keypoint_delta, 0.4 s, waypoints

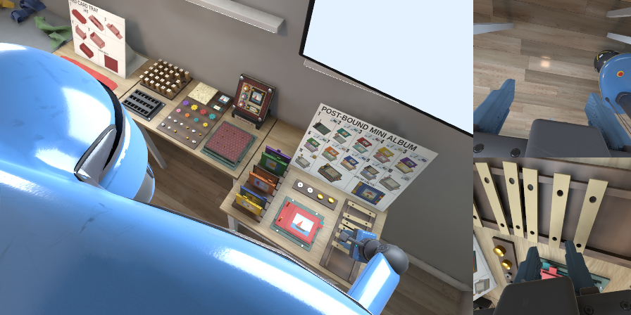R 399 876 136, -7 92 38, -26 36 -90, 34. L -467 738 502, 0 100 0, 84 0 -54, 94. Base. Camera 938, 0 88 47, 100 0 0

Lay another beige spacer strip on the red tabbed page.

R502495507531539407502500412 L500500500 B500500500
